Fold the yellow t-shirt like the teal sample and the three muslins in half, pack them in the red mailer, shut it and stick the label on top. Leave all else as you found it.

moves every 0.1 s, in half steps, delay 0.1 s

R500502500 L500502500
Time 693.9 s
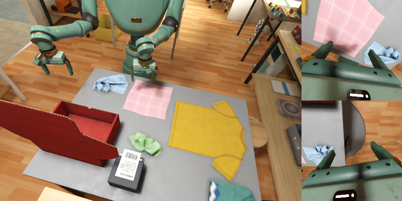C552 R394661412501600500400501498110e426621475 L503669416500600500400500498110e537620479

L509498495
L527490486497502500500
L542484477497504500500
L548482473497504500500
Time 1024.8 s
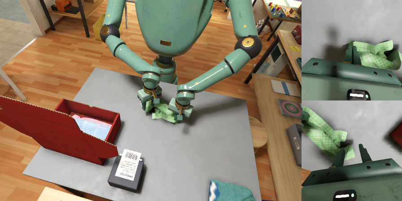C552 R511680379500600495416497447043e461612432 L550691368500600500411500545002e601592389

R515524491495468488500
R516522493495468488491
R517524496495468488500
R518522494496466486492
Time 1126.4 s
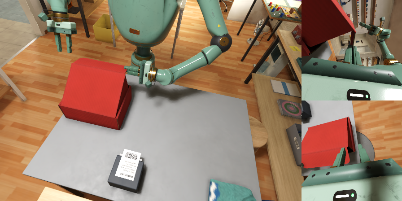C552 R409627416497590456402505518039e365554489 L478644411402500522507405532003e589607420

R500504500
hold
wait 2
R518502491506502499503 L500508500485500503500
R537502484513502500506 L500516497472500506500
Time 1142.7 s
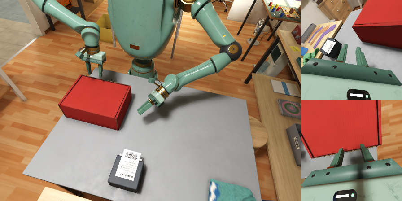C552 R439659412495598480403500523051e382575451 L499670359430544444487570571026e596611407

L501512454478482482500e468506479
L500512453477482481500e466512482
L500514456477482481500
L499512458477482481500
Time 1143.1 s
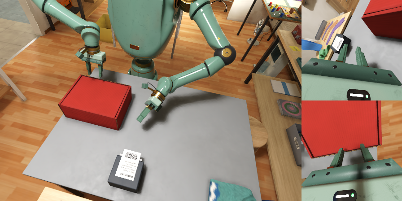C552 R439659412495598480403500523051e382575451 L499672349444542428489582556026e589614404

L500510459477482484500
L499510460477482484500
L499510460478482482500
L499510463477482481500
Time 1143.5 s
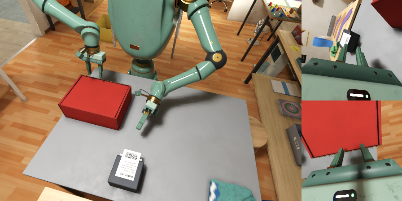C552 R439659412495598480403500523051e382575451 L499674340459534415495592540026e580620403

L499510466477482481500
L498510467479484485500
L497508469482486488500e454514496
L496510471489490491500
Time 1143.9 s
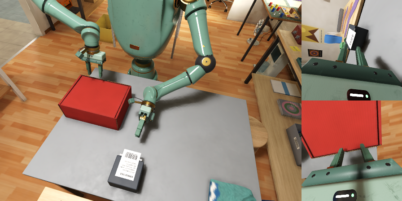C552 R439659412495598480403500523051e382575451 L498675333472525407502597525026e572625403

L493512471
L494510479
L498506490
hold
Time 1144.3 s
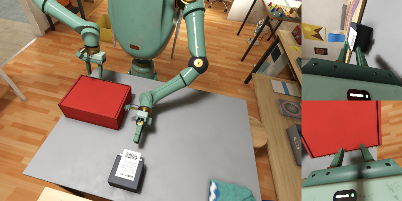C552 R439659412495598480403500523051e382575451 L497677326477521405505598521026e565626402

hold
hold
L498508490
L494514479497500500497
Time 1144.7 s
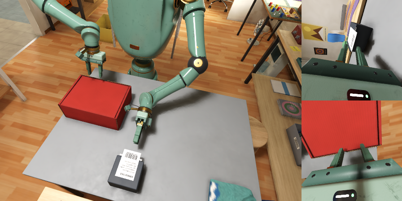C552 R439659412495598480403500523051e382575451 L497677326477521405505598521026e564626402

L492516475
L491516477497500500500
L492512478
L495506481
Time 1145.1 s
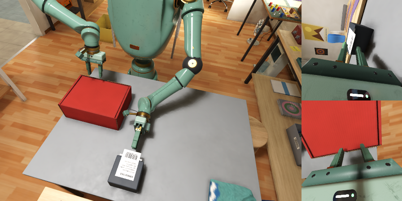C552 R439659412495598480403500523051e382575451 L495680320477519405505598518025e557627402

L495504481499500502500
L495504481
L495504481
L496504483
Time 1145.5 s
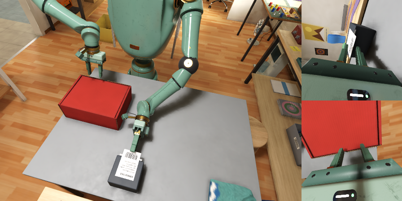C552 R439659412495598480403500523051e382575451 L494680316477518404504598518023e553627402

L496504489498500499500
hold
L500502500
L502502501500500500477
